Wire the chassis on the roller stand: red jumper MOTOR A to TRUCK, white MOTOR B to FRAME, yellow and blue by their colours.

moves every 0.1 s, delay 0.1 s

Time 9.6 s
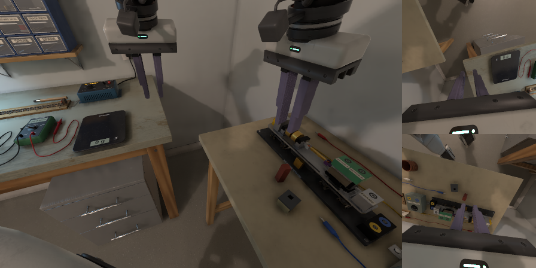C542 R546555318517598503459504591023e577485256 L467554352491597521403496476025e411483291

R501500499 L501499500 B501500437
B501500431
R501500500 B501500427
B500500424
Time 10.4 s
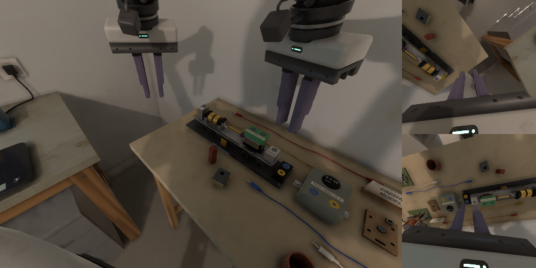C541 R547555318517598504459504591023e577485257 L467554352490597521403496476025e410483290

B500500434
B500500440
B501500448
B501500457
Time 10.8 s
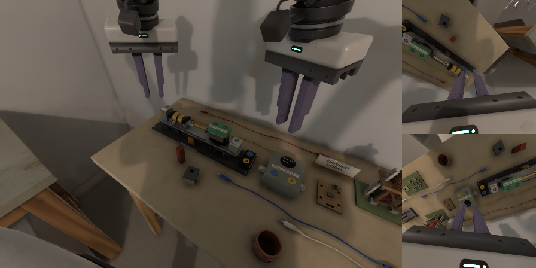C541 R547555318517598504459504591023e578485255 L467554352490597521403496476025e413483293

R499500500 B500500466
L499500500 B500500476
R499499500 B500500487
R499500501 L498501500
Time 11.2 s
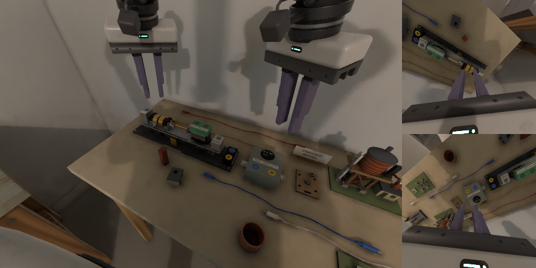C541 R546555318517598504459504591023e578485255 L467554352490597521403496476025e413483293

hold
R499500500
hold
hold
R500500500500500500503 L500500500504502494500e480509496
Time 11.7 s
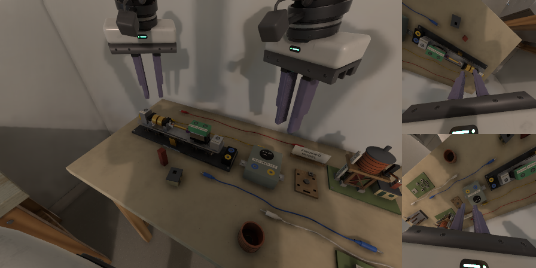C542 R546555318517598503459504591023e578485255 L466554352491597521403496476025e412483293

R500500500501501500500 L499500500509504488500
L498500500511504486500
R500500500501501500500 L500500500511504486500
R504503503502501500500 L501500500510504485500
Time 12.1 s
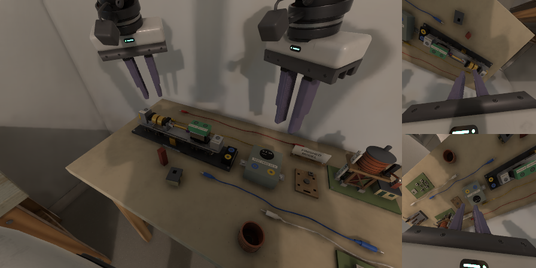C541 R546554318517598504460503592026e578485254 L466554352508594534403515482025e395491287

R508505506502502500500 L500500500509504485500
R509506506 L500501502510504486500
R509506506501502500500 L501502504510504486500
R508506507501502500500 L502504508509504485500
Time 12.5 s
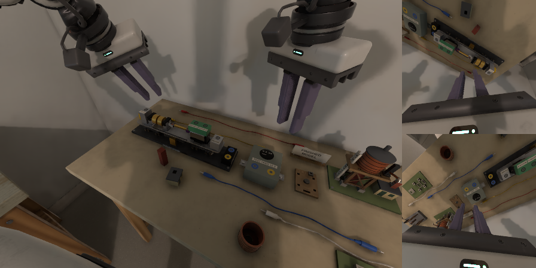C541 R549556320518598506462501592026e579485254 L466554352528585545407536491025e383502283

R508505507501502499500 L501506511509504485500
R508505507501502499500 L501507514509504485500
R508505507502502500500 L499506515509503485500
R509505507502503500500 L496505518509503485500
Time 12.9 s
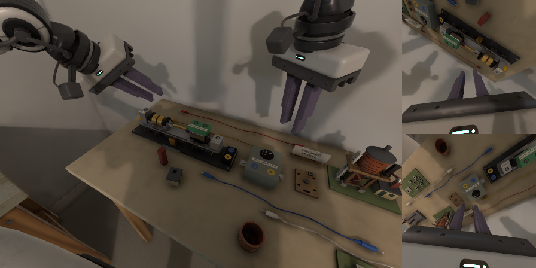C542 R552559323518598507465500594026e580487255 L467556357550568554418557503025e372525280

R510506508501504499500 L493503522508504485500
R510506509501504499500 L488502528507504485500
R510506510501504500500 L483500534507503484500e499528491
R512506510502504500500 L478497539507502484500e501515497
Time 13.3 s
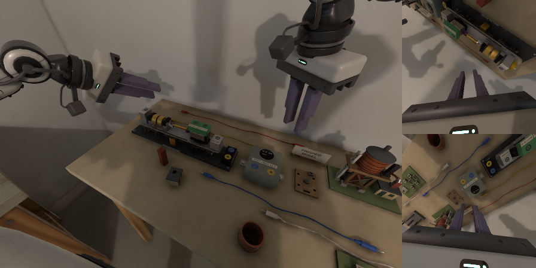C542 R557561327519598508470498595026e581489257 L464558366567548557434574515025e369547275

R512507510502505499500 L475495542506501486500e503505505
R511506510501505499500 L478492539504501489500e505499512
R510506509501505499500 L482491533503500492500e508507515
R510506507501505499500 L486491529502499493500e513524516
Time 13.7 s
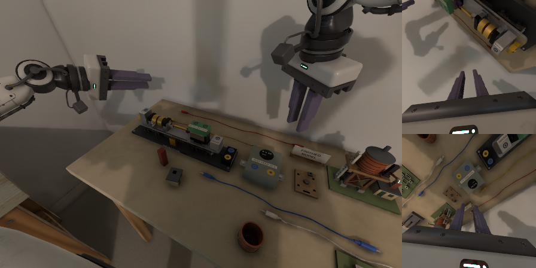C542 R562565332521597508478497597026e581492259 L453556385577526559453585523025e372552279

R511506508501505499500 L493491524501499493500e517528519
R512507509501505499500 L500489520499499494500e515517518
R513508510501506499500 L510487512498498496500
R514508510501507499500 L520486503496496498500
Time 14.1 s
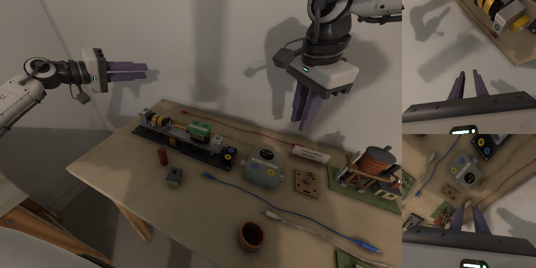C542 R567567335523597508484496599026e581493261 L451552395578519559461589524025e377560285

R515509510501508498500e501513510 L532489494494495500500
R517512511500509498500 L541492488492493503500
R517512511500509498500 L543500486490492505500
R515511510501508498500e498514510 L538507487489491507500
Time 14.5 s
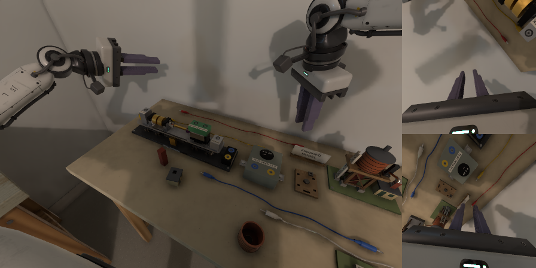C541 R573571340526597505497495600026e581499265 L464548393574525563459590513025e378554289

R512510509501507498500e500516509 L530515493489491508500
R511510507500507498500e498515509 L522520500489491509500
R510510507500507498500 L514527505489490510500
R509510506500506498500 L509530509489490510500
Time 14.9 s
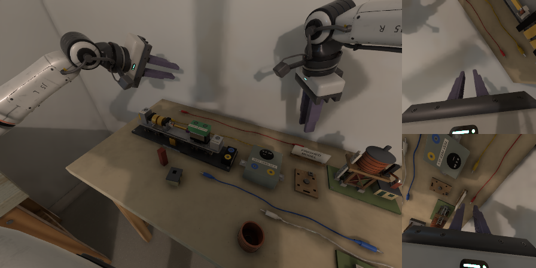C542 R580577344529596502510495599026e579507270 L479555390559546566446584489025e389555302

R508509505500505498500 L505533511489491511500
R507509505500505499500 L502533512490491512500
R506509505500504499500 L500532512490491512500
R505510505500504499500 L499531512490491512500
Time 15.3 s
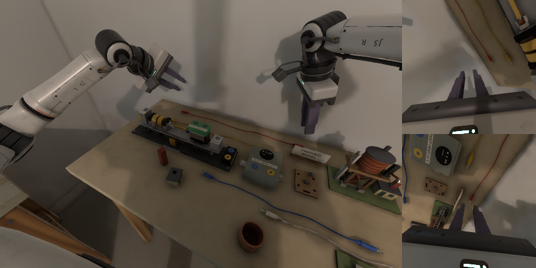C542 R583581346531595499518495598026e576512273 L481569395539565565436570469025e402556311

R504509504500504499500 L498530512490491512500
R503510503500504499500 L497527511490491512500
R503510503 L498523510491490513500
R503511503500501499500e501512502 L498520508491491513500
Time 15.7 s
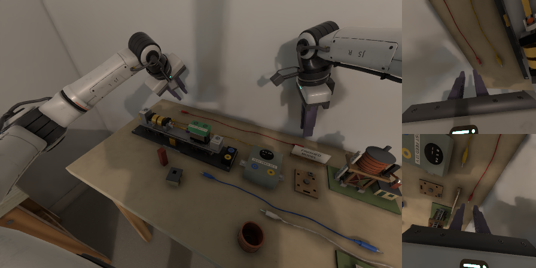C542 R585585348532595497524495597026e574517276 L480582400517580557430551450025e416554318

R503511503 L499517506491491513500
R502512502 L499514505491491513500
R501512503 L500512504491491513500
R501512503 L501511503491492513500
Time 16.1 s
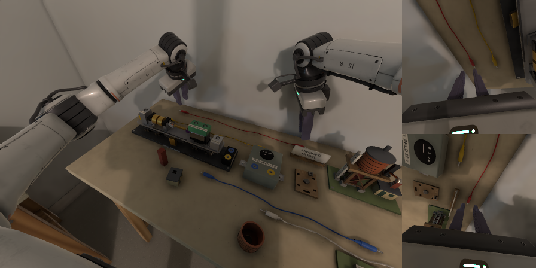C542 R586590349533594497524495597026e574521277 L480589403493589546430528434025e434549323

R501509502 L501509502492492513500
L501508501493492512500
L500505500495495508500
L499502500498498504500
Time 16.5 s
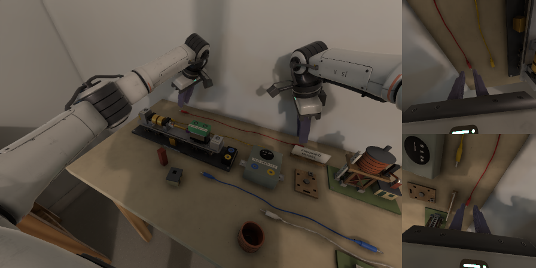C542 R586593349533594497524495597026e574523277 L480593403471590533435507424025e455542322

hold
hold
hold
R501511499500498500500 L501511501501502499500
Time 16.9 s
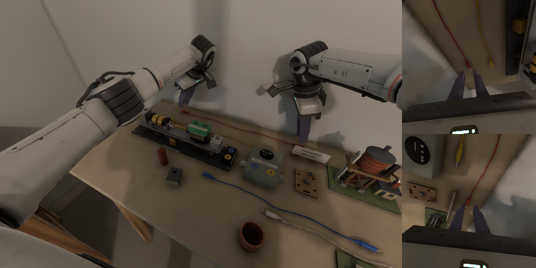C542 R586593349533594497524495597026e574523277 L480593403469590532435505424025e456542322

R502521499500496500500 L502521502501504499500
R502521499 L501521501500503500500
R502514500 L501514501
R500510500 L500509500
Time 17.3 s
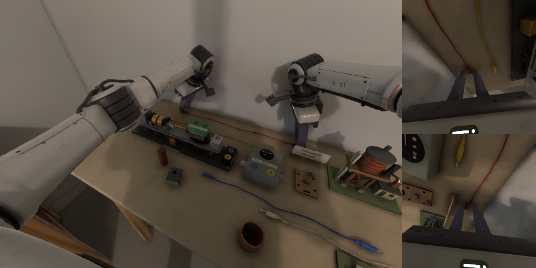C542 R587600349533594498521495598026e576525277 L480600404471590533433505426025e454546322

R499507500 L500507500
R500504500 L500504500
hold
hold
R500503500500499500474 L500501500500500500475
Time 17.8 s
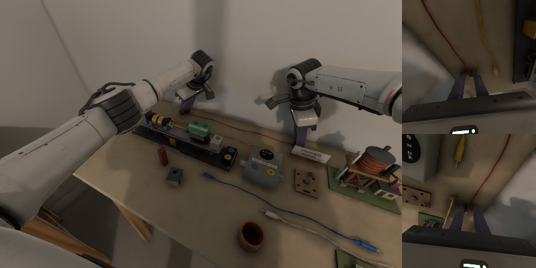C541 R587602349533594498521495598026e576526277 L481603404471590533433506426025e454548322

hold
hold
hold
hold
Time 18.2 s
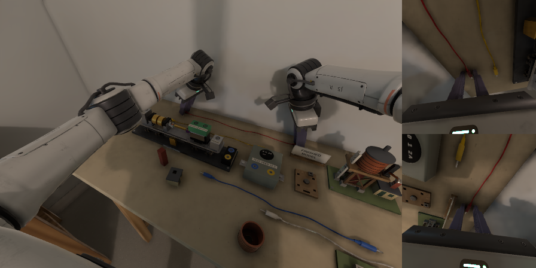C541 R587602349533594498520495598023e576526277 L481602404471590534433506426025e454548322

hold
R500503501
hold
hold
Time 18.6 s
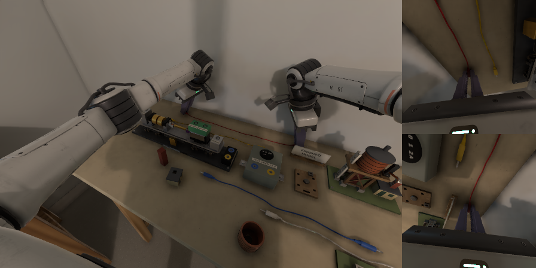C541 R587602349533594498520495598010e576526277 L481603404471590533433506426010e454548322

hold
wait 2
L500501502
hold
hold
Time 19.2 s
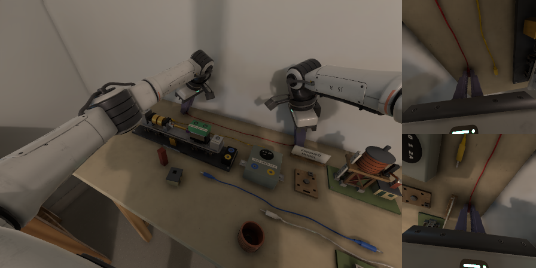C541 R587602349533594498520495598010e576526277 L481603404471590533433506426009e454548322

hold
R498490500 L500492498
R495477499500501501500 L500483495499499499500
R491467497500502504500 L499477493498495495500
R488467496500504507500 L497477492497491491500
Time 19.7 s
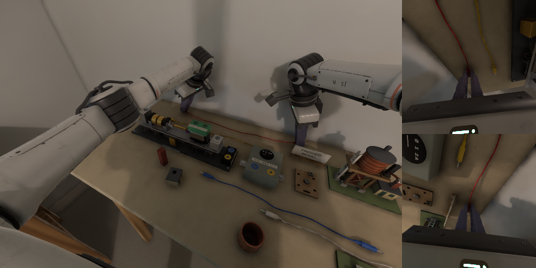C542 R586598349533594498520495598010e576523276 L480599403471590533433506426009e453546322

R485471496500506511500 L494481493495490488500
R482475496500508513500 L492483493495489487500
R478478496500508515500 L490485492495489487500
R475479497501508516500 L489486493494489487500
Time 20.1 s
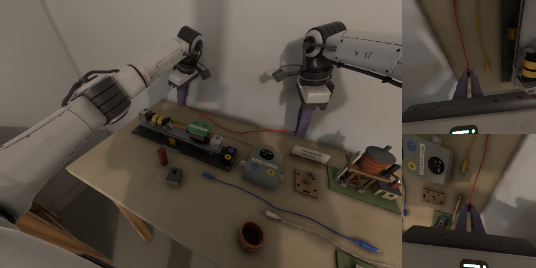C542 R579585347518598497529498596010e577518275 L478590400482596524446511416009e448541323

R472481498501508516500 L488488493494490487500
R469484498500508516500 L488489493494490488500
R466486500500507516500 L488490494494490488500
R464487501501507516500 L489490494493491488500
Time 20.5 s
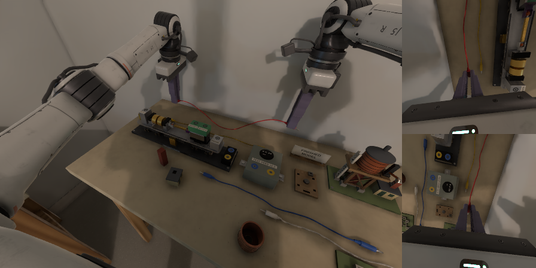C541 R567576346493600497540505591010e579516274 L473584397499599514463512408009e440539324

R461488502501507517500 L488490494493491488500
R458488504501507517500 L489490494494491487500
R457490505502507517500 L489490495494491487500
R455491506503506517500e510501496 L489491495494491487500
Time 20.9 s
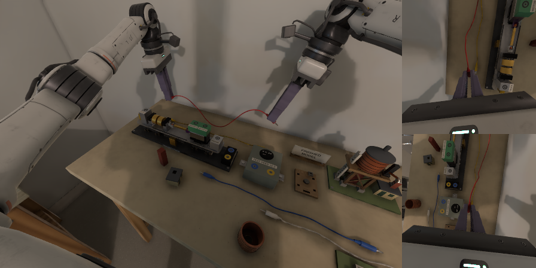C542 R547570348466594501548516586010e582517273 L467579394519598504480508402009e433537323

R455490508504506517500 L489490495495492487500
R454490509504506516500 L488490494495492486500
R454491509505505516500 L488489494495492485500
R456491510507504517500 L488489494495493485500
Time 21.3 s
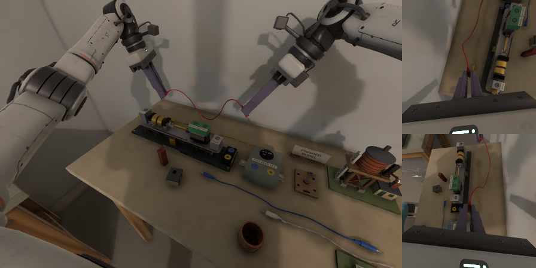C542 R530566351447584509551523583010e584518272 L463575392536593500493503400009e426538322

R459491510508504516500 L487489493496494484500
R462492510509503515500 L487488492497494484500
R466494510511501514500 L486488492498495483500e477517491
R473496509512500513500 L487489493500496483500e478519490
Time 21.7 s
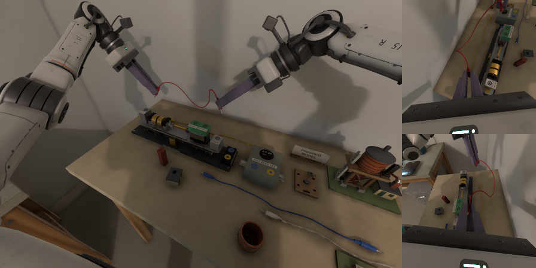C542 R509562355428565523549525584010e589525272 L457569388560580500504497400009e413545319

R480499507513499512500 L488492494501498483500e480519488
R485502505515497511500 L490494494501499482500
R491506503515496509500 L493497496502500482500
R496508501515496507500 L495501497503500484500
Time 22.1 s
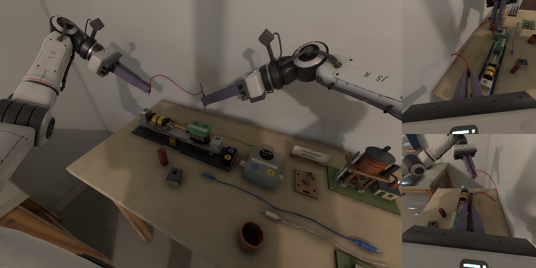C542 R501562358417546532543515589010e593537271 L451566386579561503506496400009e405553314

R499507500514495506500 L496505498503501486500
R500504500511495504500 L498507499503501489500
R501502501506498502500 L500506500502501494500
hold
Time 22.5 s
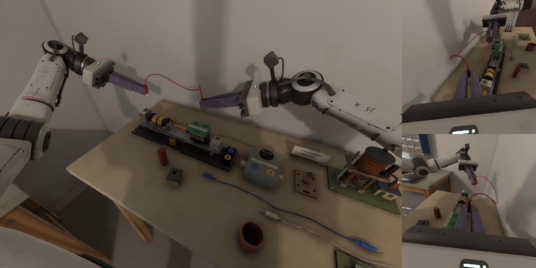C542 R500565359412533534536500593010e595547269 L450568385589544504505500400009e403559311

hold
hold
hold
hold
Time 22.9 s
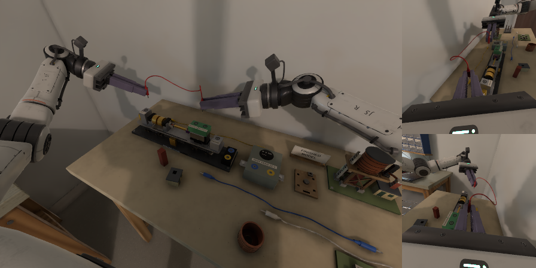C542 R500565359412533535537500593010e595547269 L450568385590544504505500400009e403559311

hold
hold
L500500499
hold
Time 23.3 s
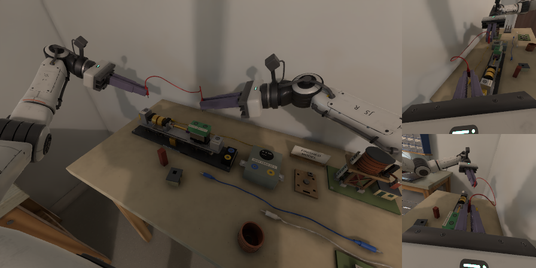C542 R500565359412533535537500593010e595547269 L450568385590544504505500400009e403559311

hold
hold
hold
R494501488 L500501486
R489502478500499500500 L500503473
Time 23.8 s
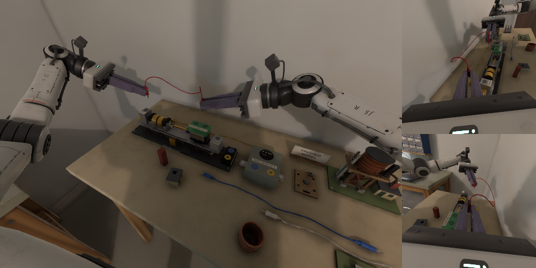C542 R499565356412533534537500593010e596546268 L450569382590544504505500400009e401562309

R488503477 L499506471
R491505482e508496495 L500509477
R495506490 L500509487
R498506496 L500506496
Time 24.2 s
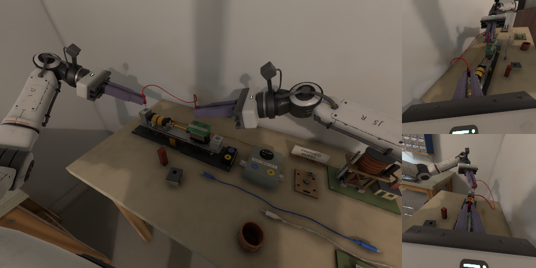C542 R495566349412533534536500593010e600545266 L450571373590544505505500400009e394568301

R500507499 L500506500
R500507500 L500507500
R500506500 L500507500
R500506500 L500506500
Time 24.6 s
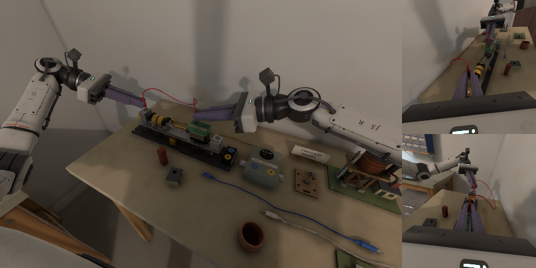C542 R495569349412533534536500593010e600547266 L450574373590544504505500400009e394570300

hold
L501503500
hold
hold
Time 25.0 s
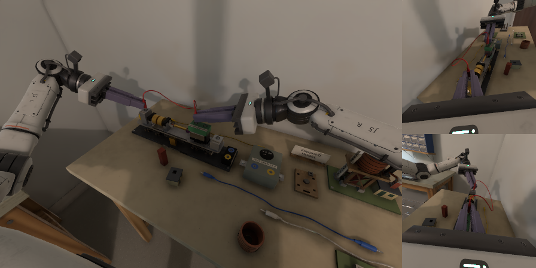C541 R495570349412532534536500593010e600548266 L450575373590544505505500400009e394571299

hold
hold
L501501501500500500510
L501500501500500500507
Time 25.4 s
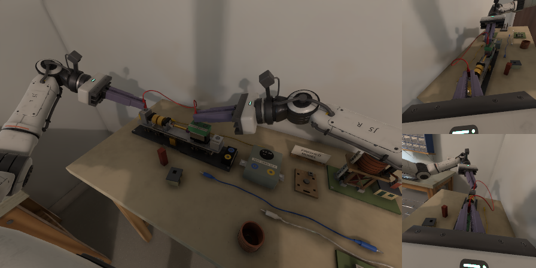C541 R495570349412532534536500593010e600548266 L450575373590544505505500400009e394571299

L501497501
L501495500
L500496500
hold
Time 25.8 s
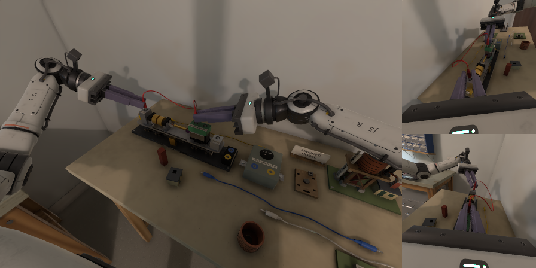C541 R495570349412532534536500593010e600548266 L450573373590544505505500400016e394570300

hold
L500500500500500500483
hold
hold
